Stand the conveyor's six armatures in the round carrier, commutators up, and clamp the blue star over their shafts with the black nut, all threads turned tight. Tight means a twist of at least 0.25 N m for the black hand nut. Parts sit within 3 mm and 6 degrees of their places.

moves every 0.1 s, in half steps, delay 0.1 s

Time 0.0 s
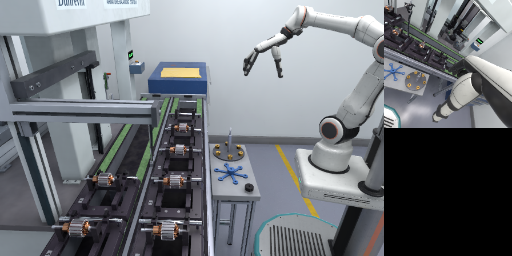C526 R589574557500600501403500523136t521485675i530648677m506649678r482650673l460647646e669528464

hold
R500494500
R500482500e500482500
R500464500e500464500
R500450500e500454500
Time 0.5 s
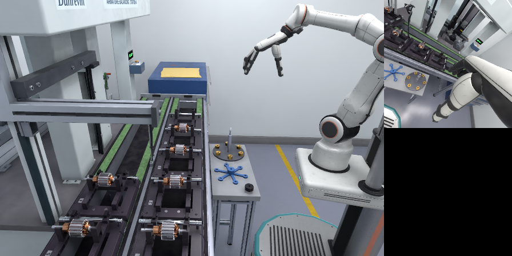C526 R589569557500600501403500523136t521485675i530648677m506649678r482650673l460647646e669524464

R500450500e500456500
R500452500e500458500
R500456500e500458500
R500460500e500458500
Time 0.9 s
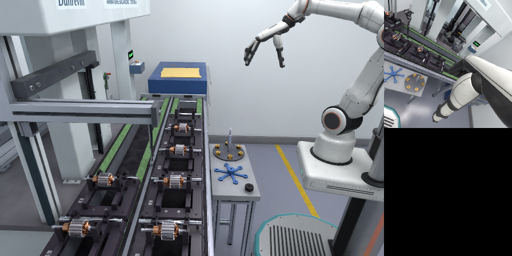C526 R589558557501600501403500523136t521485675i530648677m506649678r482650673l460647646e669514464

R500468500e500458498
R500482500e500472498
hold
hold
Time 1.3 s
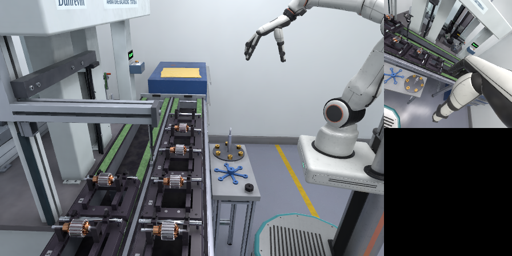C526 R589555557500600501403500523136t521485675i530648677m506649678r482650673l460647646e669508464

R500500500
hold
hold
B500507497
B500520492
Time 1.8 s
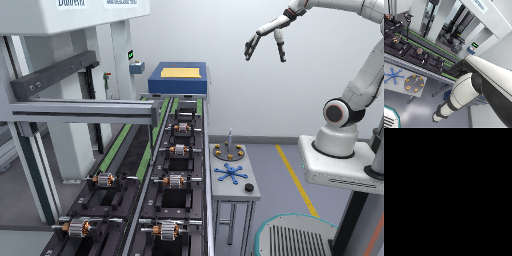C526 R590555556500600500403500524136t521485675i530648677m506649678r482650673l460647646e669509463

B499536486
B499548481
B499554478
B500552479
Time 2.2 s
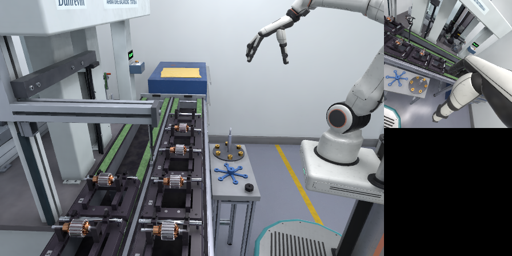C526 R589554542500600501404500528136t521484675i530648677m506649678r482650673l460647646e664509445

B500546481
R501500504 B500534486
B499518493
B498510496
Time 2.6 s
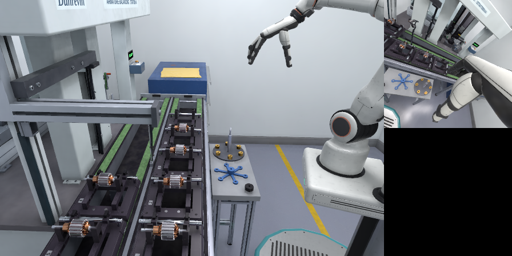C526 R588554530501600501405500533136t521484675i530648677m506649678r482650673l460647646e658509430

B496515493
B492530488
B488544483
B486551480
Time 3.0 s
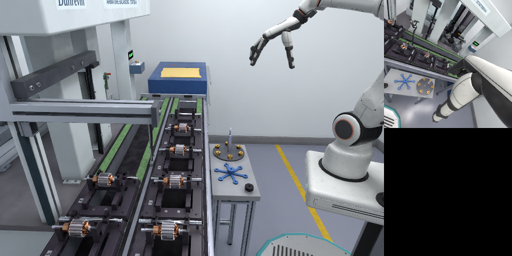C526 R590555522501600500407501536136t521484675i530648677m506649678r482650673l460647646e657509419

B486553479
B487550481
B489540484
B493526489
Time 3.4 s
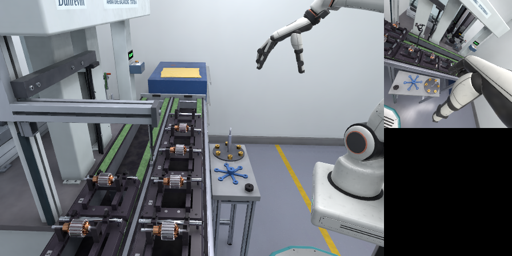C526 R592554503501600501409500541136t521484675i530648677m506649678r482650673l460647646e653509397

B497512495
B499510495
B499522490
B498539483
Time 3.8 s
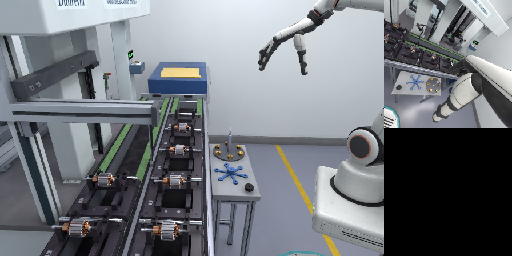C526 R593555500500600500410500543136t521484675i530648677m506649678r482650673l460647646e651509391

B498550479
B498553477
B498550478
B498539483
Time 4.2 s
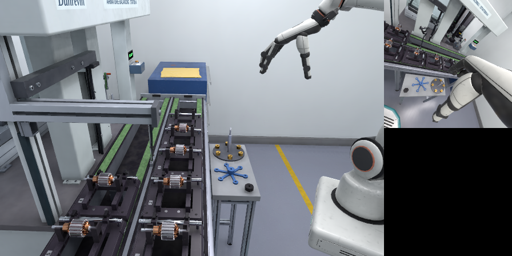C526 R589554482501600501413500549136t521484675i530648677m506649678r482650673l460647646e641509371

B499526489
B501511494
B507509495
B516519491
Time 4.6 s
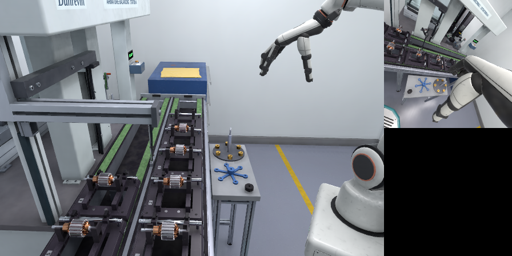C526 R588555478500600501414500551136t521484675i530648677m506649678r482650673l460647646e636509365

B526532485
B532540481
B535542480
B534541480
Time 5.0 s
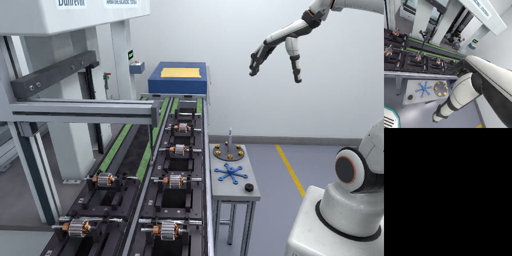C526 R573555474501600501417500555136t521484675i530648677m506649678r482650673l460647646e616509359

B530537482
B522528487
B513516492
hold
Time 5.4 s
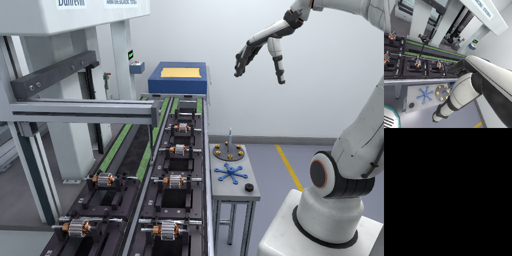C526 R561555471501600501419501559136t521484675i530648677m506649678r482650673l460647646e600509355

hold
hold
hold
hold
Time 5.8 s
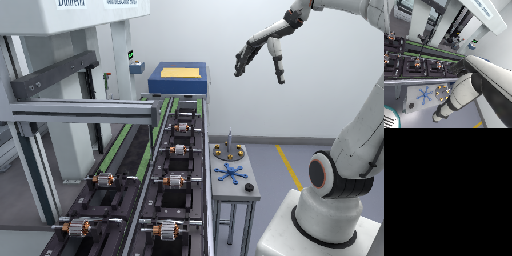C526 R562555472501600500419500559136t521484675i530648677m506649678r482650673l460647646e600509355

hold
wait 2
Ri501500500r500491501l500499501
Ri502500500m502500500r500454496l502475509
Ri503500500m503500500r502414462l507431500
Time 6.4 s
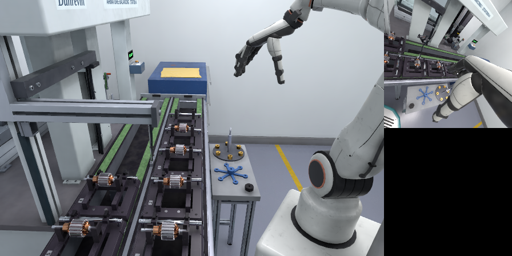C526 R562555471501600500419500559136t521485675i531648677m507649678r482619672l461632652e600509355

Rr503423433l510412463
Ri502500500r503458429l507439435
Rr501491459l503477444
Rr501499486l500499472
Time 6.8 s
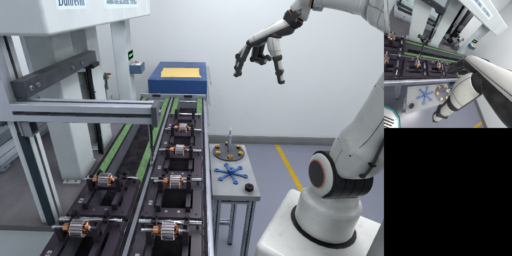C526 R562555471501600501419500559136t521484675i534648677m509649678r485557597l469554591e600509355

Rr500500497l501500495
R496502500499500498500t500505501i500492501m500495500r500500498l501501495
R483508503498500492500t500510501i500487501m500489500
R468514505496498484500t500512501i500486500m500488500
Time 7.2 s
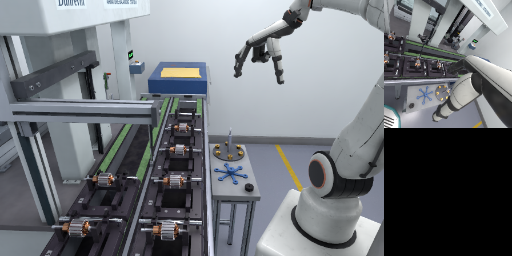C526 R560556472505600499419504559126t522492676i534637678m509641678r486557594l470555585e601508356

R457518509497498479500t500513500i500489500m500488500
R442524515502500476500t500512500i500489500m500488500
R427530521510500473500t500513500i500487500m500488500
R413534525519500473500t500514500i500488500m500488500
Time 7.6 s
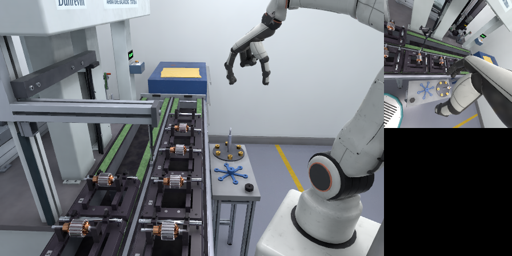C526 R550561475522597500421518559100t522505676i534624678m508628678r486557594l470555585e604506365

R401536529529498479500t500513500i500488500m500488500
R392540529537492488500t500511500i500489500m500488500
R389548527542486497500t500510500i500495500m500488500
R393556518542482506500t500503500i500496500m500495500
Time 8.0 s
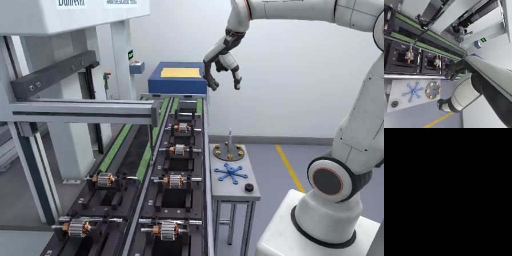C526 R528569483534591524421514559071t522520677i534611678m508613678r486557594l470555585e603505374

R403562507538476515500t500502500i500498500m500496500
R417570497534470522500t500498500i500499500m501500500
R434576485525468527500t500507499i500496499m500495499r500501498l500500499
R451574475517468529500t500501500i500499500m500499500r500501500l501500500
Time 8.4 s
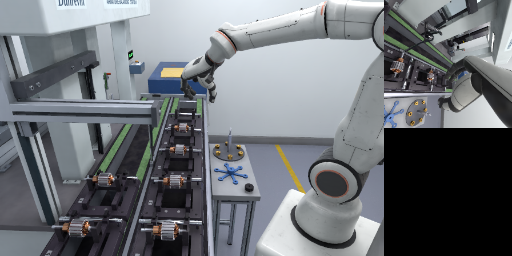C526 R508583484517585550411492544066t522522676i534609678m509610678r486557594l470555584e604505375

R467570466512468532500t500506500i500497500m500497500r500500499l500500499
R479558464508472530500t500499501i500501501m500501501r500500501l500500501
R485544462503476526500i500501500m500501500
R484536461500478523500
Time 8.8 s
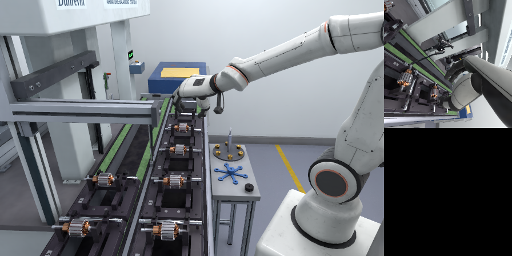C526 R500595477489582557407471524062t522525677i534608678m509608678r486557594l469555585e607506372

R484530456497474523500
R478524446493468525500
R470516436492462526500
R468508428487456521500
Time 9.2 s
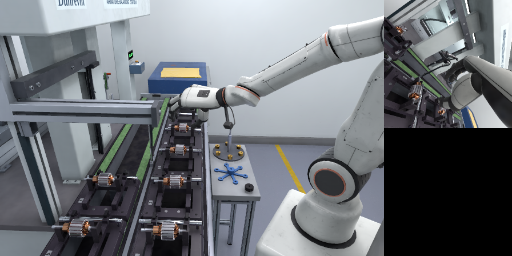C526 R493600465463579549410456503063t522524677i534609678m509609678r486557594l469555585e605505372

R467500427484452516500
R470498427482452508500
R476500431481452499500
R484502436483452491500
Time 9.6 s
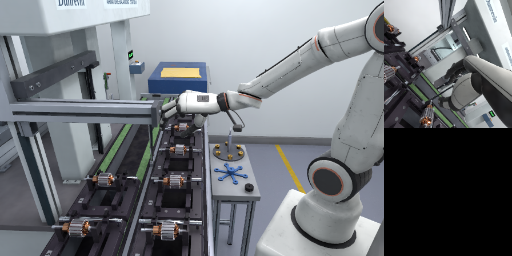C526 R485600445445581519417450475063t522524677i534609678m509609678r486557594l469555585e600505378

R490506439485452486500
R496510440485454478500
R499514443488456475500
R504516447492460470500
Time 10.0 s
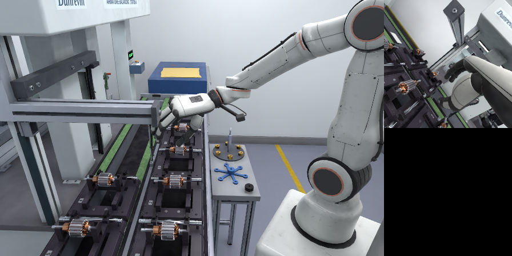C526 R484603431457590495422460452063t522524677i534609678m509609678r486557594l469555585e594505385

R507518448495460468500
R509516451499462466500
R509516456502464464500
R506512462505466465500
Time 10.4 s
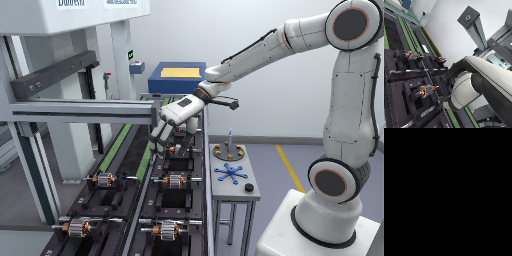C526 R488608420485598488430481431063t522524677i534609678m509609678r486557594l469555585e587506391

R503512466510466465500
R501508469514470464500
R496504470516470463500
R489500472517470465500
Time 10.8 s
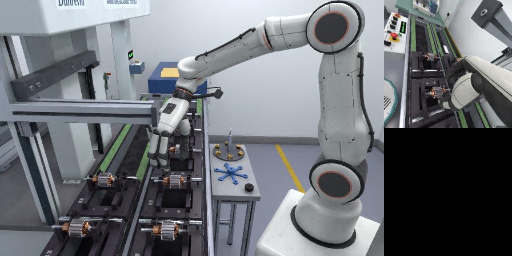C526 R489610414511599497445503417063t522524677i534609678m509609678r486557594l469555585e577508394

R482498473519472464500
R479496471516472463500
R477496472513472463500
R479502480507472464500
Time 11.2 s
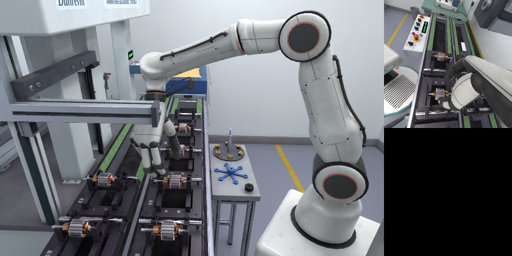C526 R485609409540590516472529408063t522524677i534609678m509609678r486557594l469555585e560514396

R481508488501474465500
R489518497494478469500
R496528505491482475500
R504536511490486483500
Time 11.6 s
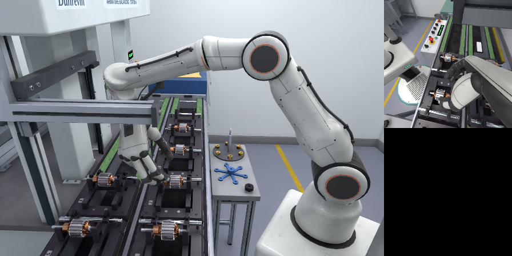C526 R483613409555581520493528404063t522524677i534609678m509609678r486557594l469555585e542526398

R510538513493490488500
R511530512496496493500
R508520507
R506508503498500501500
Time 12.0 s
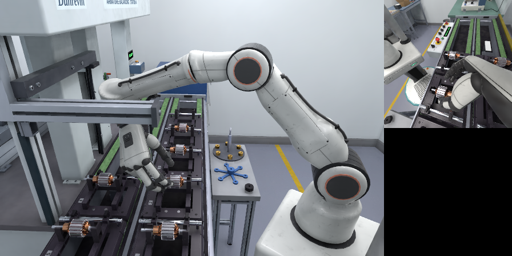C526 R485618411558579520498526404063t522524677i534609678m509609678r486557594l469555585e538531400

hold
R503498501
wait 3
R504496500
R505496501
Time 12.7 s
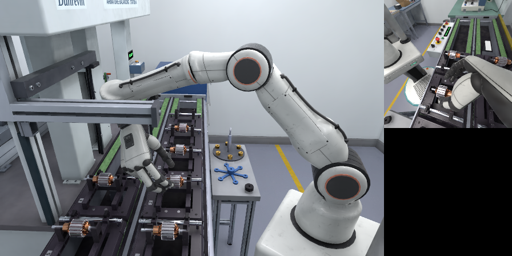C526 R485619411558579520498526403063t522524677i534609678m509609678r486557594l469555585e538531400

hold
hold
hold
R508508502
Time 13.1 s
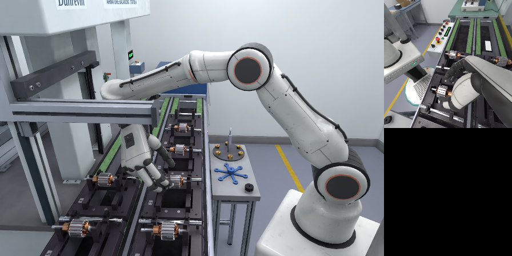C526 R485619412558579520498526403063t522524677i534609678m509609678r486557594l469555585e538531400

R514518508
R518526511
R518530511t500504500i500498500m500497500
R514526508t500509500i500492500m500492500
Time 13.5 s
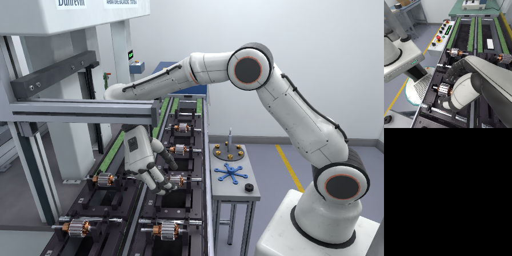C526 R488624413558579520498526403063t522525677i534608678m509609678r486557594l469555585e538531401

R508520507501500502500t500513499i500488500m500488500
R507510505t500512499i500488500m500488500
Rt500502500i500497500m500497500
Rt500507498i499498499m500498498r500500498l501500498
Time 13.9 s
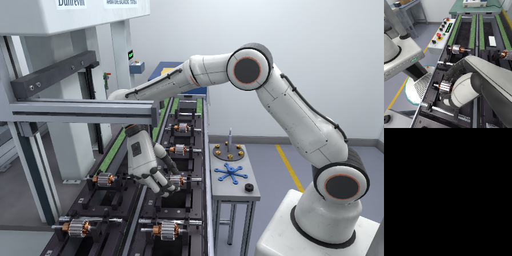C526 R489627414558579520498526403042t522535677i534598678m509599678r486557594l469555585e538531402

Rt501520494i499492497m500492496r500500496l501501496
R503496501t503533490i498485496m500485494r500500496
R501488502i498484496r500500496l501501496
R501478502t503531490i498483496m499482494r500500496l501501496
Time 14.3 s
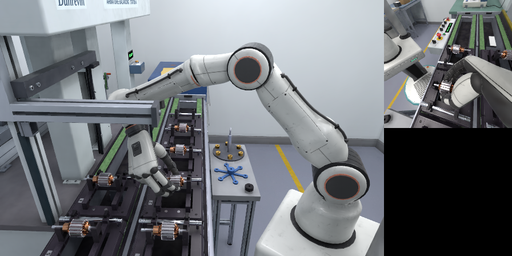C526 R489626414558579520498526403038t521539676i533598677m509599677r486557589l470557580e539530402

R504462507t503531490i498482495r500500496
R506452515499498505500r500501496l500501497
R512450537496496514500i498483496r500501496l500501497
R520456560493494520500
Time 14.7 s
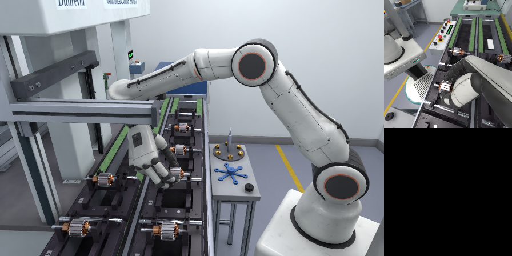C526 R490618418553582520498525403038t521538676i533597677m508598677r486558585l470558576e543527402

R531464582493492527500r500501496l500501497
R539470595492490534500
R548472608493490541500
R553476613494492542500r499502498l500501498
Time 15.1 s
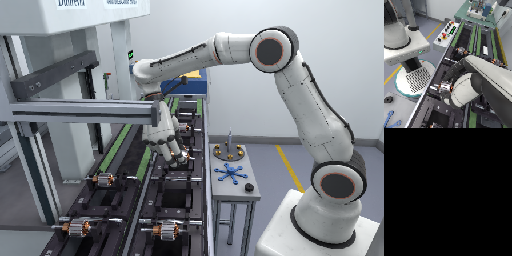C526 R496613438529594517499518402038t521538676i533597678m508598677r486558581l469559574e556519406

R555480616496496541500
R552488615499500538500
R549498617498504533500
R545506619498506529500
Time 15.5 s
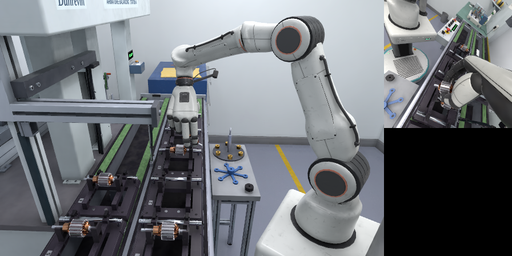C526 R506611462500599514494514401038t521538676i533597678m508598677r486560580l469560572e569516413

R540516618499508526500
R537524613501510525500
R541532612503512526500
R544536609504514528500
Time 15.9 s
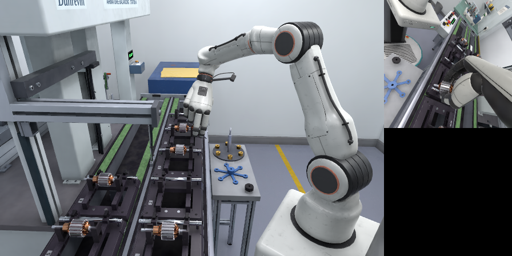C526 R514618491479597513482509402038t521538676i533597678m508598677r486560580l469560572e573521425

R546542608505518529500
R545544603506518531500
R546548600508518534500
R547550598509518536500
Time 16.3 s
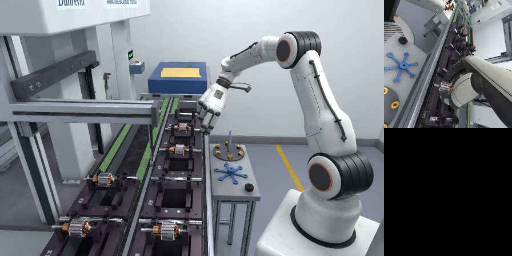C526 R523628513458588520468506406038t522538676i533597678m508598677r486560580l469560572e580528438

R550556598509518541500
R550556598510516542500
R549556589513516539500
R547554577514516536500
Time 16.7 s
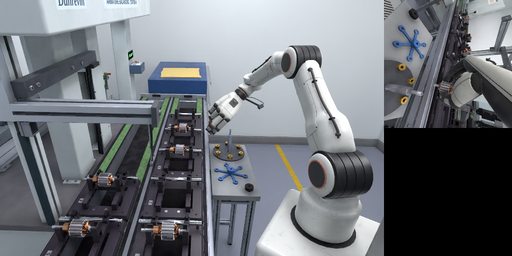C526 R532638532439573530457501410038t522538676i533597678m508597677r486560580l469560572e590541452

R541554559512514530500
R532554544512510521500
R518550524509506511500
R508546509506504506500
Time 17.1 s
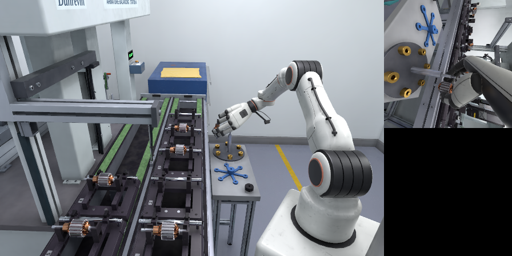C526 R539649543430559539451500413038t522538676i533597678m508597677r486560580l469560572e597553460

R501532502
R498520497500502500500
R498508497
R500502496
